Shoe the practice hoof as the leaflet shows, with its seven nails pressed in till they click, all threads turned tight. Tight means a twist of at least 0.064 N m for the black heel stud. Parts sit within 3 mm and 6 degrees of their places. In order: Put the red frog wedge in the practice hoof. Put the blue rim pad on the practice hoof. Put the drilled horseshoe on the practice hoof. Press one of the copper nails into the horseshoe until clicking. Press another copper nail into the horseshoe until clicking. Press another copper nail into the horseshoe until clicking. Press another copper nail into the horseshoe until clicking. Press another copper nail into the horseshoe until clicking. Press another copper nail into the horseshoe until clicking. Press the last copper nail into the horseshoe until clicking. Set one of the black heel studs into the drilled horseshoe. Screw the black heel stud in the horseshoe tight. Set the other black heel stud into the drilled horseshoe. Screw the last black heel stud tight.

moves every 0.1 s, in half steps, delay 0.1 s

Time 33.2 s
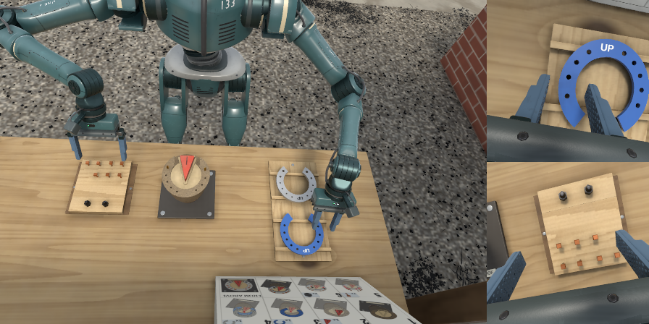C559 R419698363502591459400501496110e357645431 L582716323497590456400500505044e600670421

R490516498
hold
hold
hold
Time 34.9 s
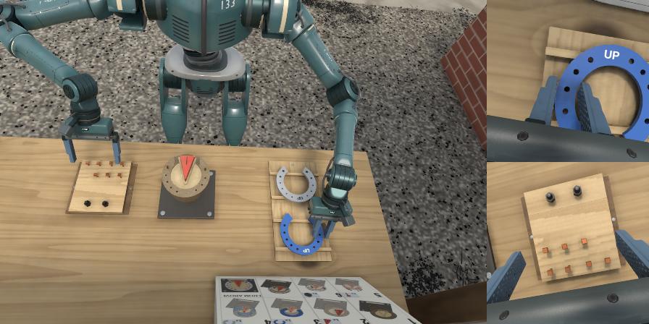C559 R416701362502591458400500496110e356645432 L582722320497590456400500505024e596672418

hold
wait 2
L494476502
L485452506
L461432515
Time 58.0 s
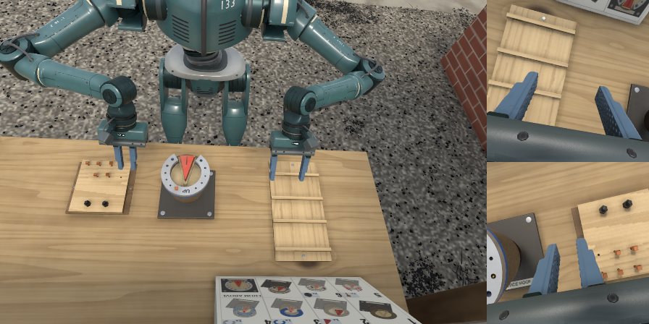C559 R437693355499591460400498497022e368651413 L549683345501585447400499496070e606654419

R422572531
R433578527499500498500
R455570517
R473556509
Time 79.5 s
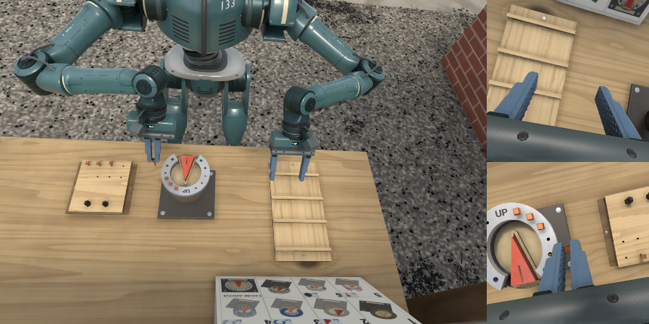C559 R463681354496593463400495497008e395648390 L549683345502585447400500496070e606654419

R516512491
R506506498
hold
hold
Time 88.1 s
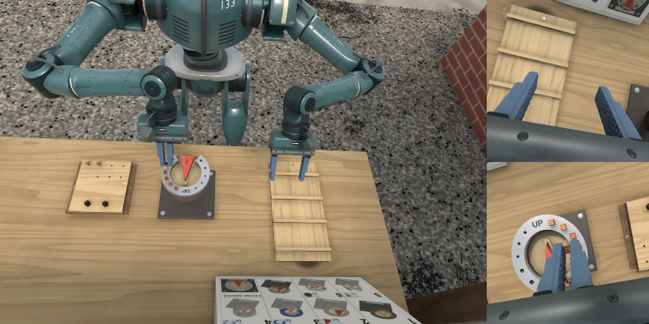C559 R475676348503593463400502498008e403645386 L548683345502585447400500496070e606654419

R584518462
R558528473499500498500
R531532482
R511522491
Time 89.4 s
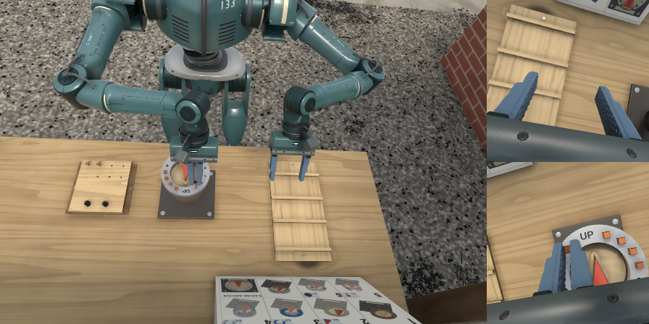C559 R488685341504593463400503498008e415648383 L549683345502585447400499496070e606654419

R500512500
R500512500
R500512500
R500512500
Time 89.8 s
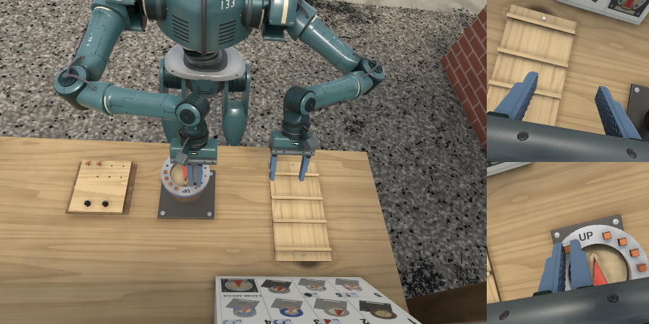C559 R488687341504593463400503498008e415649383 L548682345502585447400499496070e606654419

R500514500
R500514500
R500516500
R500518500
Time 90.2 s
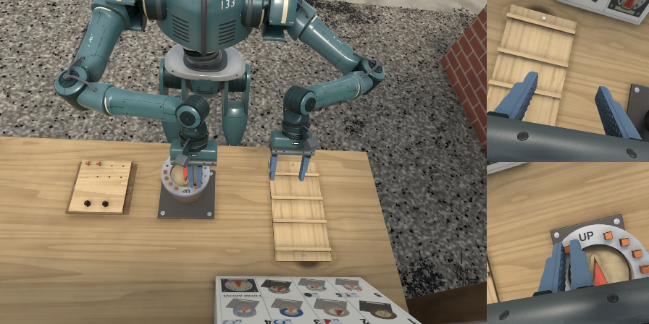C559 R488688342504593462400503498008e415650384 L548682345502585447400499496070e606653419

R500520500
R500520500
R500520500
R499520498
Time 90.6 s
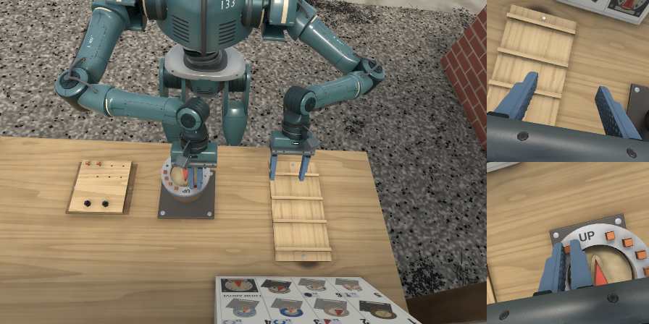C559 R488691342504592462400503498008e415651384 L548682346502585447400499496070e606654419

R499522498
R499502498500500500500
R499502498503500501500
hold
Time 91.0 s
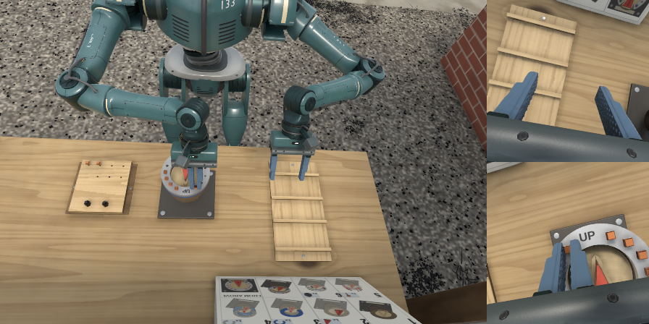C559 R489691342504593462400503498008e415651384 L549683345502585447400499496070e606654419

hold
hold
hold
R499502498500500500510
R499502498502500499507
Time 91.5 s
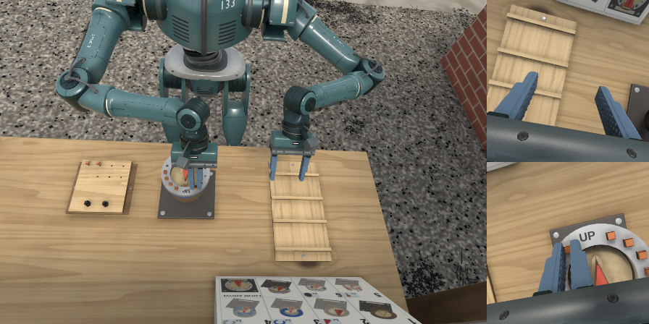C559 R488691342504593463400503498011e415651384 L549682345502585447400499496070e606654419

hold
R500498500
hold
R498480501
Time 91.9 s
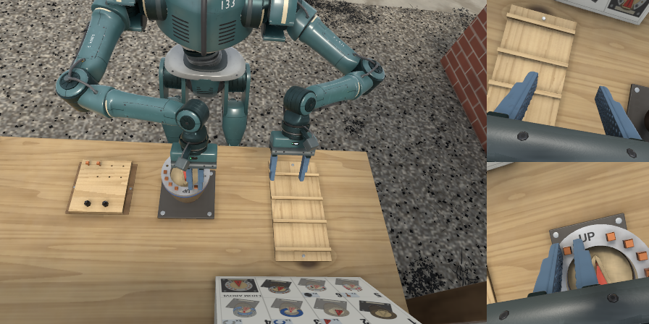C559 R488691341504593463400504498015e415651384 L548682345502585447400499496070e606654419

R494460502500500500507
R474450511498500501500
R449456522
R422474531
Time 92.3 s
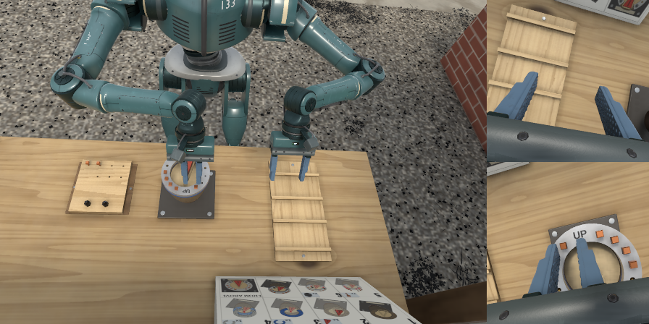C559 R483682344504593463400503497022e410648384 L549683345502585447400499496070e606654419

R405496537501500502500
R397514540
R397522540499498503500
R400530541
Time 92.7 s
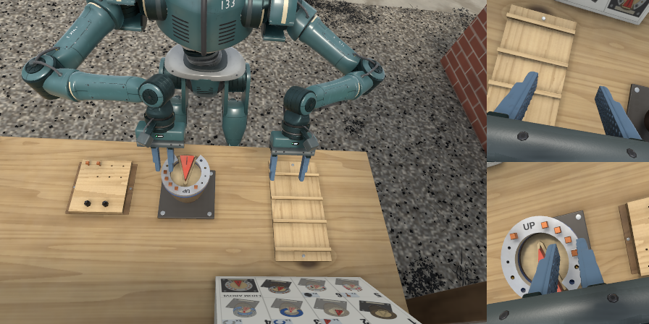C559 R463683351503592462400502497022e390649393 L549683345501585447400499496070e606654419

R401534538
R401538538
R403540537
R403542537499500503500
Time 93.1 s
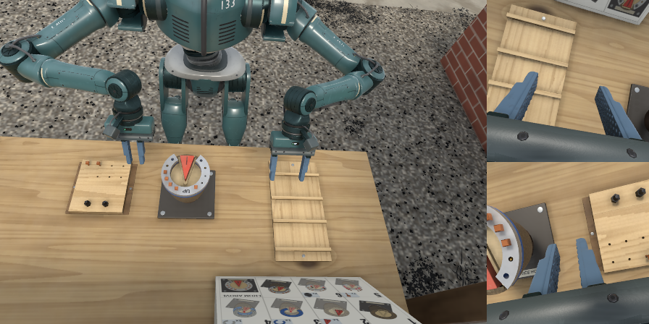C559 R442691359503592462400502497022e371651409 L548683345501585447400499496070e606654419

R405546537
R407552538
R408556535498500501500
R416560532
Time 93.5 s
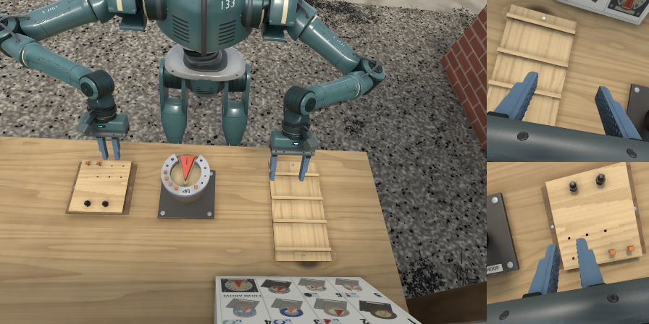C559 R423701367502592461400501497022e358648429 L548683345502585447400499496070e606654419

R427562527499500503500
R448556520
R469546513
R485528506
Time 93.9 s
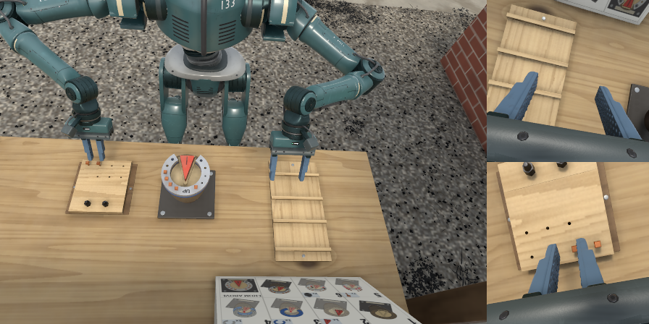C559 R411713371501592460400500496022e354645440 L549683345502585447400499496070e606654419

hold
hold
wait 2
R502510499
R502520499
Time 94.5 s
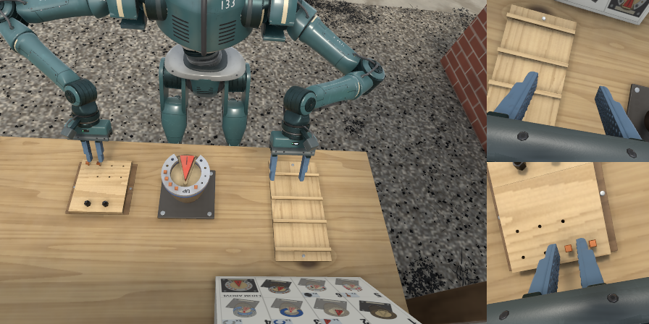C559 R411714371501592460400500497022e354645440 L548683345502585447400499496070e606654419

R500524500
R500518500
R501512502
hold
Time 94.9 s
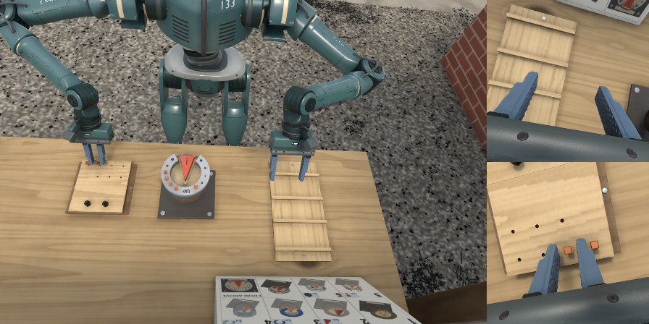C559 R411718371501592460400500497022e355647440 L548683345502585447400499496070e606654419

R500500500
R499498498498500501478
hold
hold
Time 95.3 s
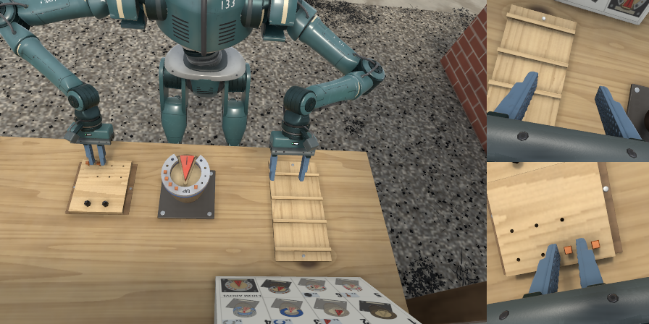C559 R411719371501591460400500497012e355647440 L548683345502585447400499496070e606654419

hold
R498500501
hold
hold
R498480501
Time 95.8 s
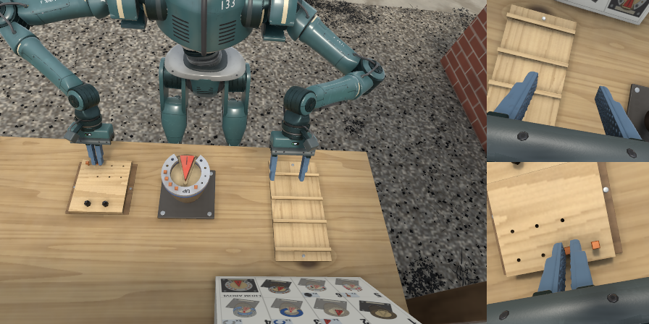C559 R411718371501591459400500497008e354647440 L549683345502585447400499496070e606654419

R500456500500500500500
R509432496
R523420492
R542414486e508494464
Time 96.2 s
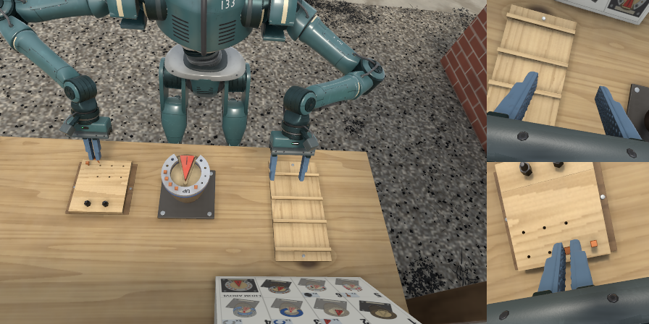C559 R413706370501591459400500497008e354644440 L548682345502585447400499496070e606654419

R559416481
R575424476498500501500
R582436473
R589446470
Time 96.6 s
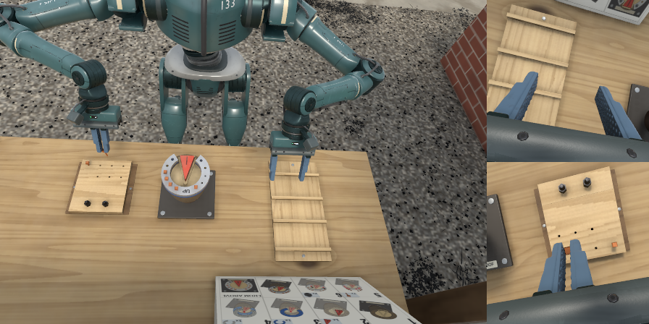C559 R427690366501591459400499496008e360646424 L548682345502585447400499496070e606654419

R593452469498500501500
R598458469
R598464469498502501500
R599470468498502501500e591492413
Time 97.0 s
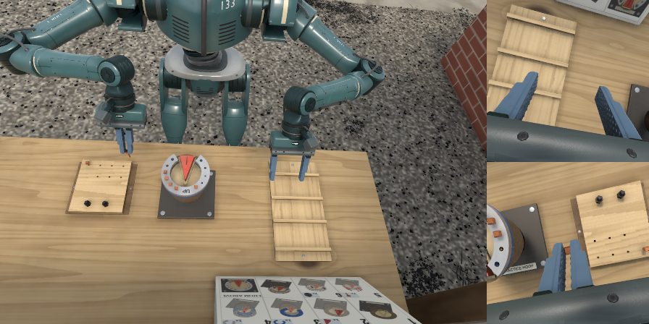C559 R446681360500591458400499497008e376648403 L548682345502585447400500496070e606654419

R601474465
R601480465498500501500
R601486467
R603492466498500501500
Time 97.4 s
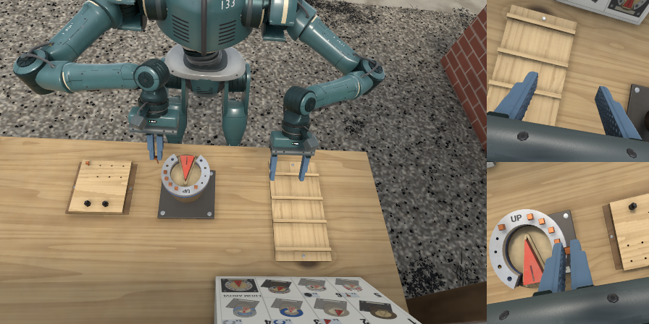C559 R467677353499591457400498498008e396646389 L548683345502585447400500496070e606653419

R603496466
R596510470498500501500
R585520470
R560528478498498501500
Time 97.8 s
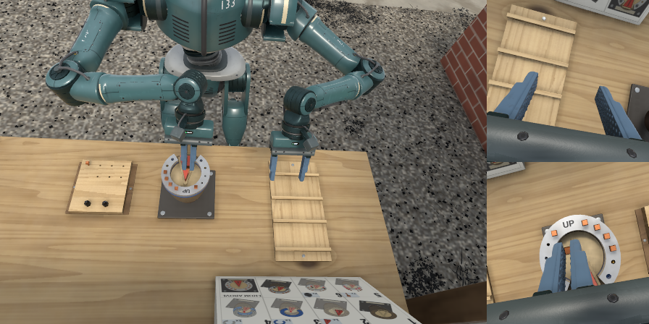C559 R488678347498590457400496498008e416645382 L549683345502585447400500496070e606653419

R534528488
R513520494497500499500
hold
hold
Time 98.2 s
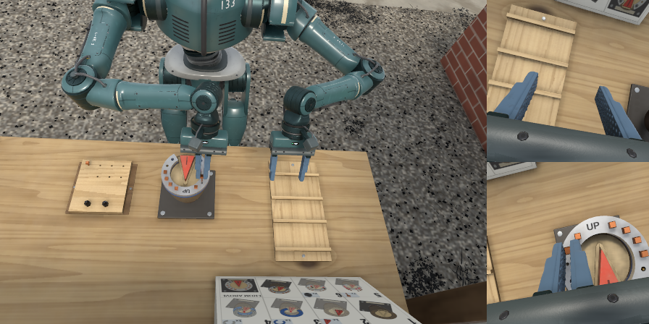C559 R492682345498590456400497498008e420647382 L548682345502585447400499496070e606653419

hold
R498502501
R499506503
R501510502
R500510500
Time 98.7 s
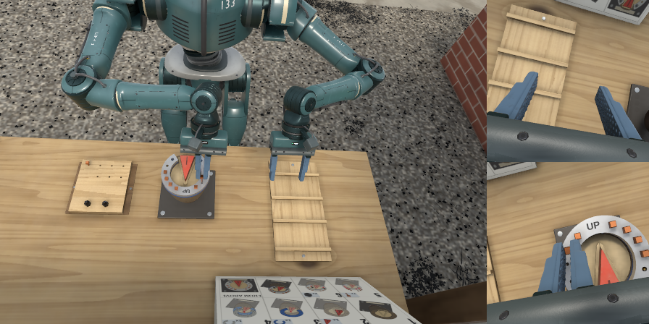C559 R492683345498590456400497498008e420647382 L548683345502585447400499496070e606653419

R500512500
R500512500
R500512500
R500512500
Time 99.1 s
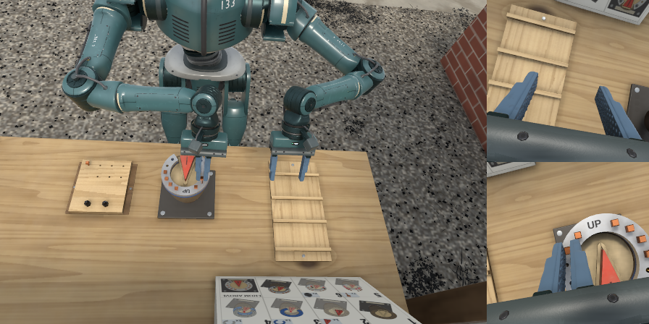C559 R492686345498590456400497498008e420649382 L549683345502585447400499496070e606653419

R500512500
R499514498
R499514498
R497514499
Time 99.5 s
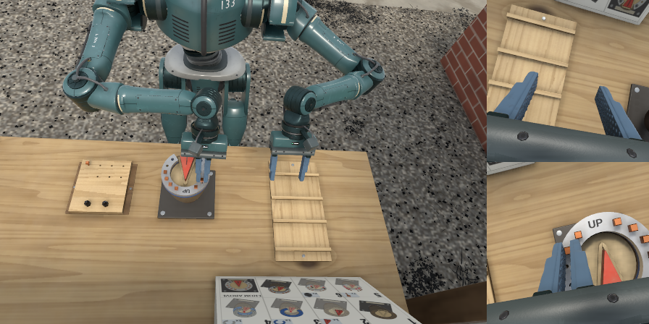C559 R492688345498590456400497497008e420650383 L549682345502585447400499496070e606653419

R497514499
R499518498501500502500
R499520498
R499520498
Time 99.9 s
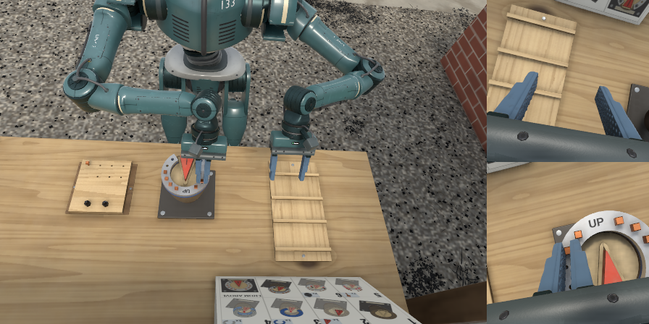C559 R492690345498590456400496497008e420651383 L548682345502585447400499496070e606653419

R497520499
R497520499
R497524499
R499502498500500500500
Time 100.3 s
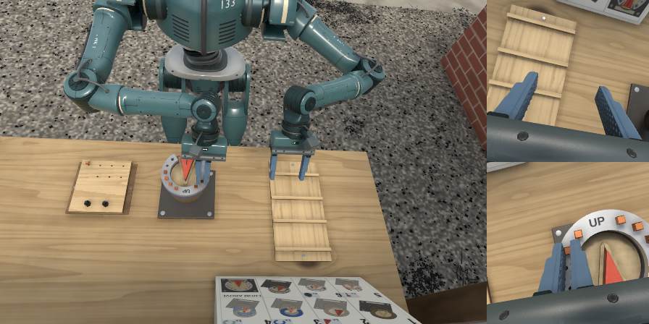C559 R492691346498589454400497498008e419651383 L548682346502585447400499496070e606653419

R499502498503500501500
hold
hold
hold
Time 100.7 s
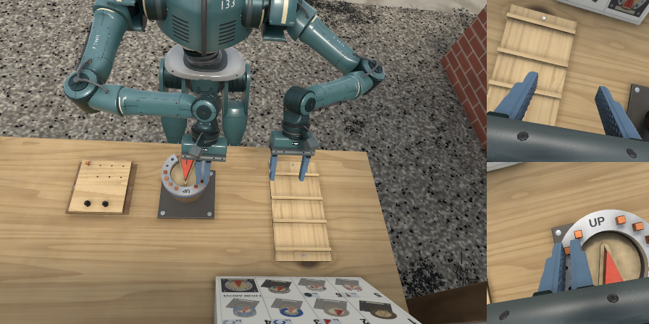C559 R492691345498589455400497497008e420651383 L549682345502585447400499496070e606654419

hold
R499500498500500500510
R499502498502500499507
hold
hold
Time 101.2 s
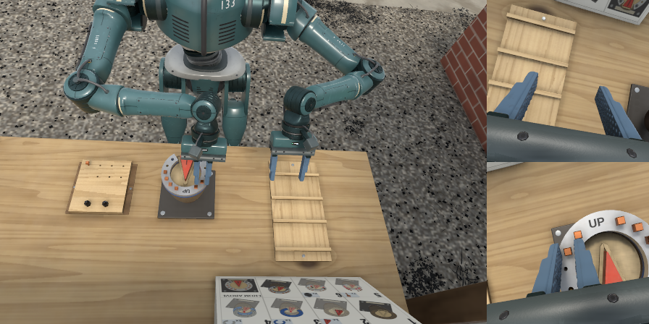C559 R492691345498590456400497497015e419651383 L548683345502585447400499496070e606653419

R500494500
R498476501
R493458503500500500507
R468452512
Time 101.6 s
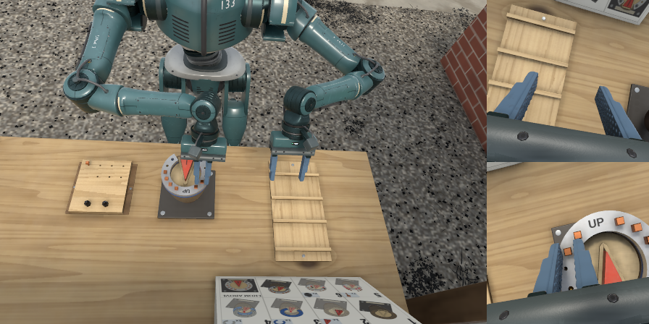C559 R492688345498590456400497497015e419649383 L548683345502585447400499496070e606653419

R441458519
R414476524502500499500
R403496529
R398512531
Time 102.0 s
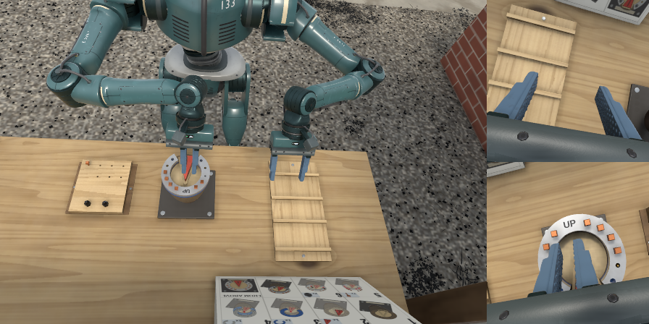C559 R478681349499590456400497497015e404648386 L549683345502585447400499496070e606653419

R398518531502500499500
R397524529
R397528529
R400530530502500499500
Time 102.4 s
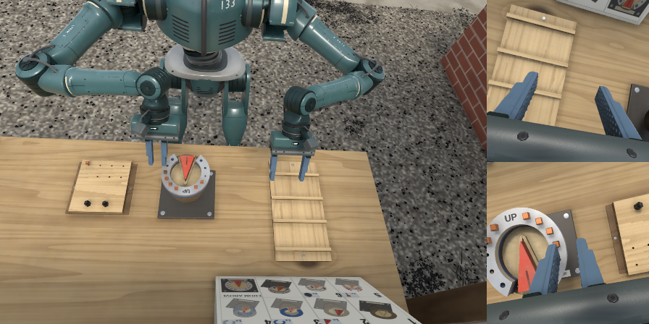C559 R457685355499590457400498497022e383650398 L548683345501585447400499496070e606653419

R400532530
R400536530504500500500
R402540529
R403542529502500499500
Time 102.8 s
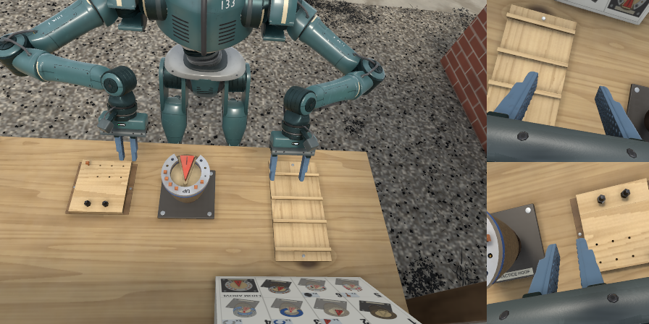C559 R436692361500591459400498497022e365650416 L548683345501585447400499496070e606653419

R403544529
R405548528502498499500
R409552526
R416556523502500499500
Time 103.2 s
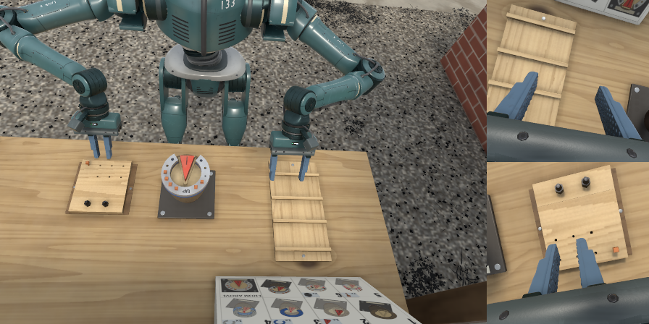C559 R417701367501591459400499496022e355644437 L548682345502585447400499496070e606653419

R428558520
R450552515
R471538508
R489522505
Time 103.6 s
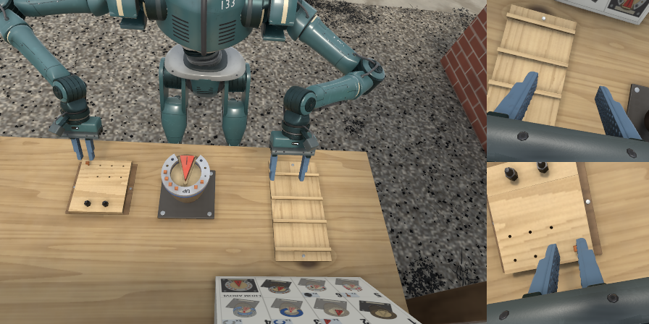C559 R404712371501592460400500496022e353641445 L548682345502585447400499496070e606653419

R496508502
hold
hold
R500510500
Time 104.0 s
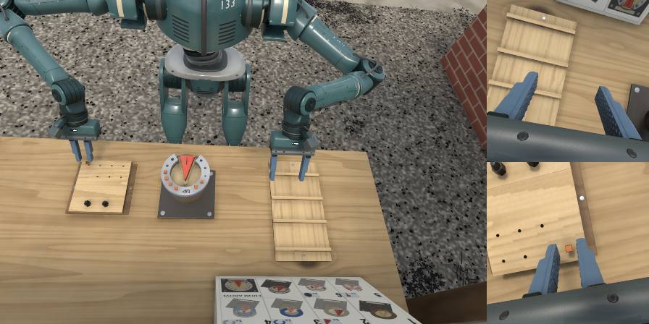C559 R403714371501592460400500496022e353641446 L549683345502585447400499496070e606653419

R500518500
R500522500
R500518500
R500512500
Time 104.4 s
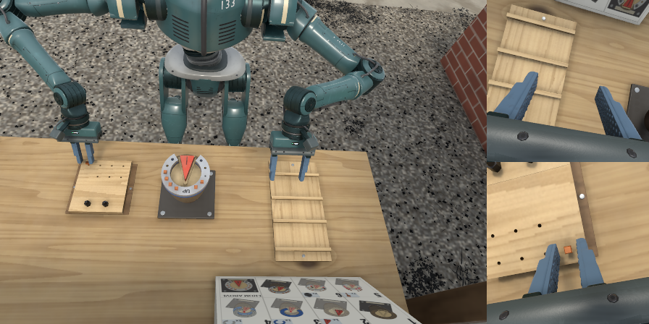C559 R403718371501592460400500496022e353643445 L548683345502585447400499496070e606653419

hold
hold
R500498500500500500478
hold
hold
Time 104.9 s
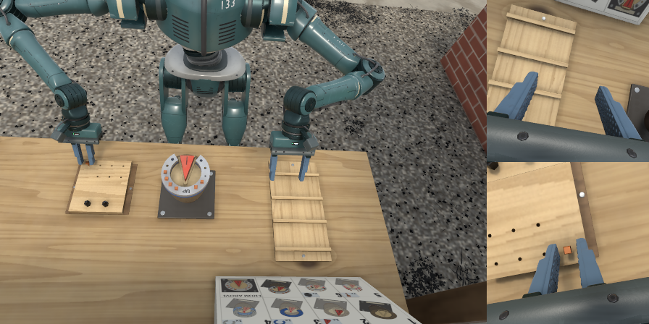C559 R403718371501592460400500496022e353643445 L548683345502585447400499496070e606653419

hold
hold
hold
hold
hold
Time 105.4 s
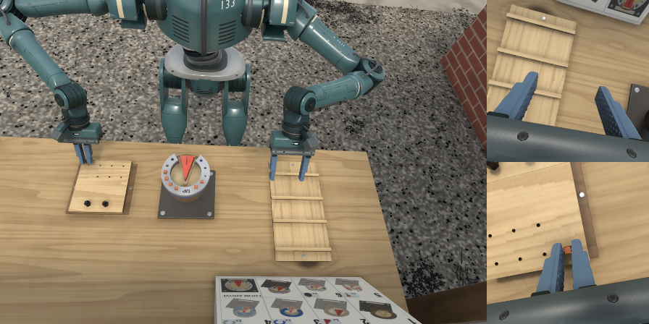C559 R403718371501592460400500496008e353643445 L548683345502585447400499496070e606653419

hold
hold
R502478499
R504454498
R516430497499500498500
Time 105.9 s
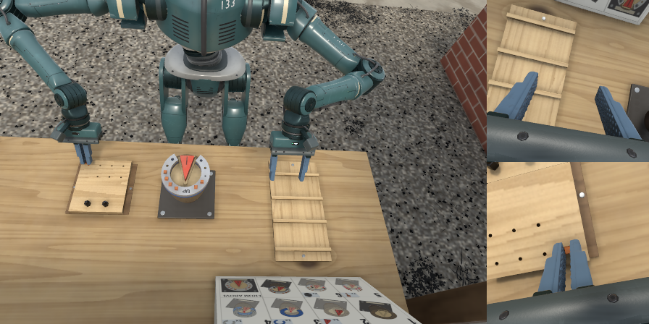C559 R403715371501592460400500496008e353641445 L548683345502585447400499496070e606653419

R534418494
R558416488499500498500
R577422482499500498500e517512434
R591432478e526520413
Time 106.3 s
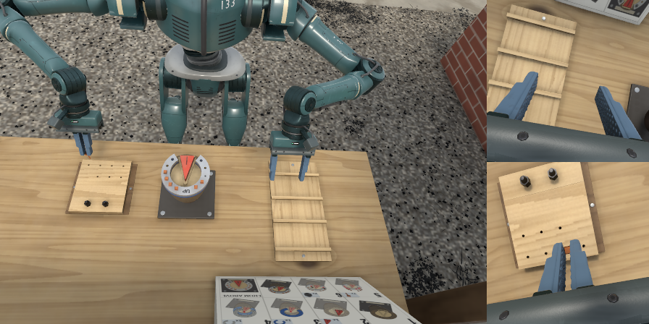C559 R411699369502591459400501496008e354642439 L548682345502585447400499496070e606653419

R596438476499500498500
R601448476
R603452475499500498500
R605456476499500498500
